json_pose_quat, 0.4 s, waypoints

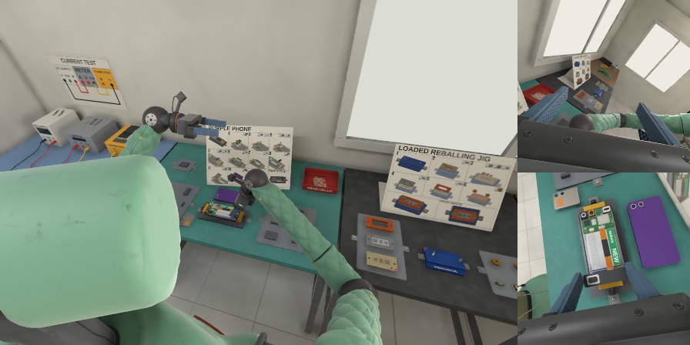R 682 170 79, -2 48 -88, 100 3 -1, 68. L 688 189 465, 21 -97 -12, -91 -24 33, 110. Base. Camera 50 -183 916, 70 26 -67, 32 -95 -4
{"right": {"position": [0.682, 0.170, 0.079], "rotation": [0.182, -0.674, -0.695, -0.171], "gripper": 0.068}, "left": {"position": [0.688, 0.189, 0.465], "rotation": [0.495, 0.654, -0.366, 0.439], "gripper": 0.110}, "base": [0.000, 0.000, 0.000]}

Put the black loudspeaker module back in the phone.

{"right": {"position": [0.685, 0.173, 0.061], "rotation": [0.181, -0.672, -0.697, -0.172], "gripper": 0.058}, "left": {"rotation": [0.494, 0.654, -0.367, 0.440]}, "base": [0.000, 0.000, -0.001]}
